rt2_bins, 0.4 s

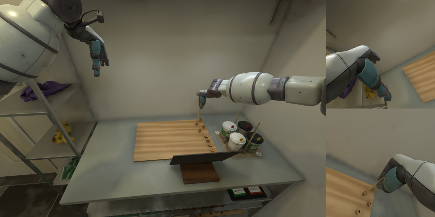R 885 -382 209, 9 -1 -100, 99 -13 9, 0, tips 21 45 153, 25 67 155, 8 54 85. L 742 196 562, 0 0 -100, -100 0 0, 119, tips 22 14 152, 30 -130 154, 6 -130 154. Base. Camera 137 -10 748, 81 -10 -58, -12 -99 0

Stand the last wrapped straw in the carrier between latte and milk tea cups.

0 96 105 160 127 127 163 255 128 126 128 128 130 128 128 129 125 128 128 128 128 128 128 0 128 128 128 128 128 128 128 128 128 128 128 128
